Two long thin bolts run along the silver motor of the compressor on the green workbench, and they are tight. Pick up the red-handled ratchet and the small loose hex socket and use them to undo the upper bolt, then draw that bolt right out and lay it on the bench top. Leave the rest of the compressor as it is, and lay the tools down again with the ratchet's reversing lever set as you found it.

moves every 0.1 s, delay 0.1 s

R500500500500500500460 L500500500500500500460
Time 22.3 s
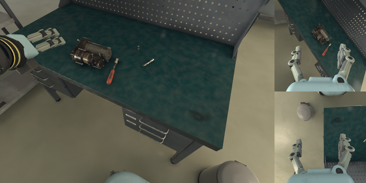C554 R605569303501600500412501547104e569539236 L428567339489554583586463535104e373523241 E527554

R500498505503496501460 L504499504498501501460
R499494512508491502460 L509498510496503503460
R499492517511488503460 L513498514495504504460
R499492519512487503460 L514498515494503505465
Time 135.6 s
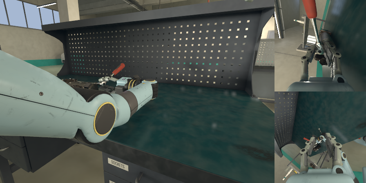C516 R578458359476587543519548414034e576455271 L463531402409500542508598519025e480526306 E526516

hold
L500501500508501496500
L500501499517501491500
L500501499530501485500
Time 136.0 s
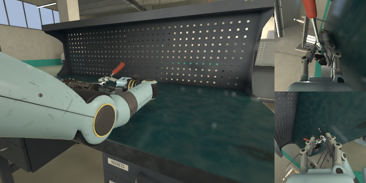C516 R578459359476587543519548414034e576455271 L463532402409500542514594530025e480527306 E526516

L500501499541500479500
L500501500547500477500
L500501500548500477500
L500501500547500477500
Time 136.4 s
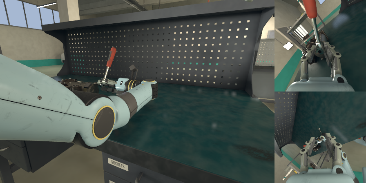C516 R578458359476587543519548414034e576455271 L463532401409500542537548579025e480528305 E526516

L500501500547500477500
L500500500547500477500
L500500500548500477500
L501500501548500477500
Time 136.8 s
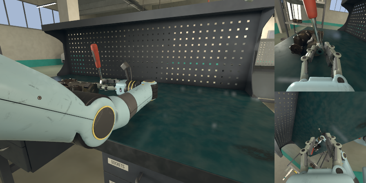C516 R578459359476587543519548414034e576455271 L463533402409500542541472587025e480528305 E526516

L501499501547500477500
L500499500547500477500
L500499500547499478500
L500499500547499478500
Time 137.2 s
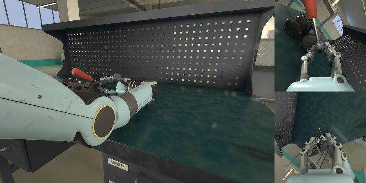C516 R578459359476587543519548414034e576455271 L463533402409500542520412543025e480527306 E526516

L500498500540500480500
L500498499507500496500
L499498498470499515500
L499498498453500523500
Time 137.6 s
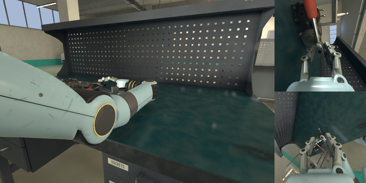C516 R578459359476587543519548414034e576455271 L463533402409501542515406532025e480526306 E526516

L499498498450500524500
L499498498450500525500
L499498498450500525500
L500498498451501524500
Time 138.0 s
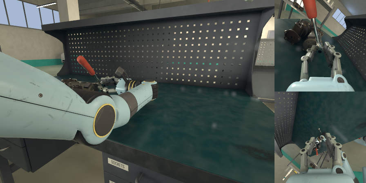C516 R578459359476587543519548414034e576455271 L463533402409501542539463584025e480527306 E526516

L500498499451501524500
L500498499450501525500
L500498500450500525500
L500498500450500524500
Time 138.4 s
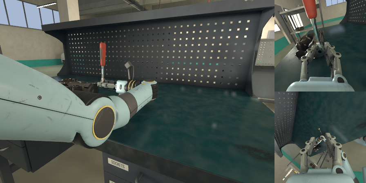C516 R578459359476587543519548414034e576455271 L463532401409500542538543582025e480527306 E526516

L500498500450501523500
L500499500451501523500
L500499501458501521500
L500500500491500504500
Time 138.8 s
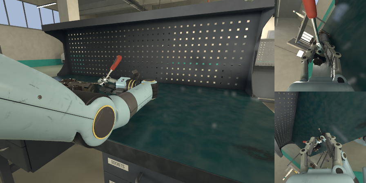C516 R578458359476587543519548414034e576455271 L463532402409499542513594530025e480527306 E526516

L500501500528500485500
L500501499547500477500
L500501500550500476500
L500501500550500476500
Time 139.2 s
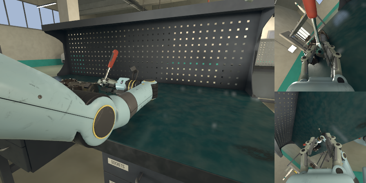C516 R578459359476587543519548414034e576455271 L463532402409500542534558574025e480527306 E526516

L500501500550500475500
L500501500550500476500
L501500500550500476500
L501500500550500476500
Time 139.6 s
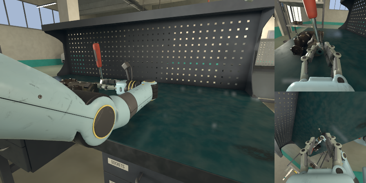C516 R578459359476587543519548414034e576455271 L463533402409500542541478589025e480527306 E526516

L500499501550500476500
L500499501550500476500
L500499501549500476500
L500498500549500476500
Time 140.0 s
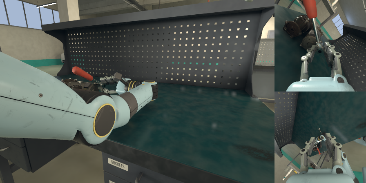C516 R578459359476587543519548414034e576455271 L463533402409500543521413545025e480527306 E526516

L500498500543499480500
L500498499509499497500
L499499498471500514500
L499499498453500522500
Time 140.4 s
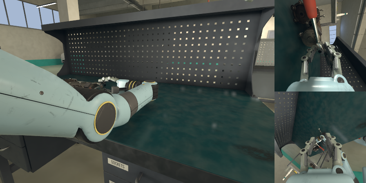C516 R578459359476587543519548414034e576455271 L463533402409500543515406532025e480527306 E526516

L499498498450500524500
L499498498450500525500
L500498498450500525500
L500498499450500525500
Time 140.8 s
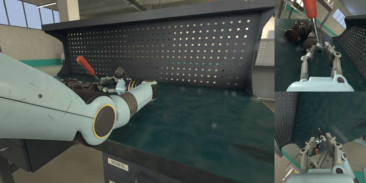C516 R578459359476587543519548414034e576455271 L463533402409500542539463584025e480527306 E526516

L500498499450500524500
L500498499450501524500
L500498499450501524500
L500498500451501524500
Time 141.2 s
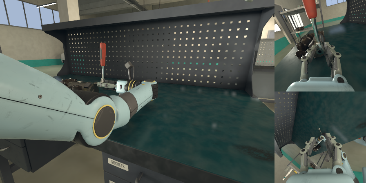C516 R578458359476587543519548414034e576455271 L463532401409500542538543582025e480528305 E526516

L500498500451500524500
L500499501450500524500
L500499500457500520500
L500500500491501503500
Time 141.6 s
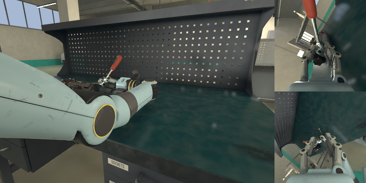C516 R578458359476587543519548414034e576455271 L463532402409499542513594530025e480527306 E526516

L500501499529501485500
L500501499547500477500
L500501500550500476500
L500501500550500475500
